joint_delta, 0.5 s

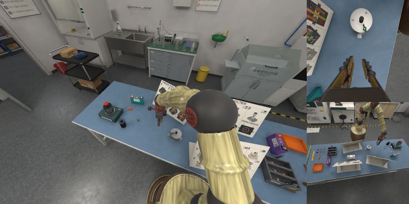R joints -29 10 33 95 -1 42 120, 496 261 163, 0 -1 -100, -100 1 0, 28. Torso joints 282. Base. Camera 53 213 921, 65 15 -75, 22 -97 0

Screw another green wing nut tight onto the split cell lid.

R423637468358503534704500 B500500500
